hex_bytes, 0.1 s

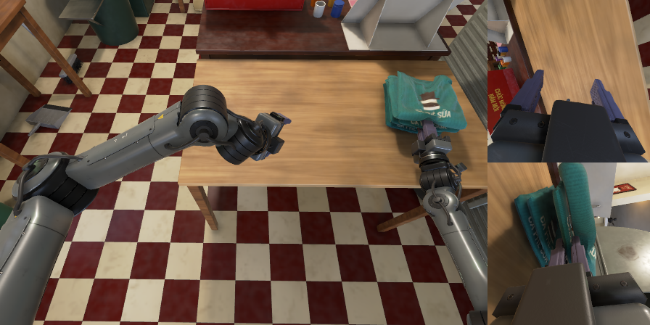R 585 605 455, 23 7 97, 2 -100 6, 13. L 83 494 344, 44 71 55, -44 70 -56, 79. Base. Head 5 62. Camera 1471, 0 88 47, 100 0 0

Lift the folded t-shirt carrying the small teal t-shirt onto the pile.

7D880181C800800800EE380080080080080080027E800800800800800
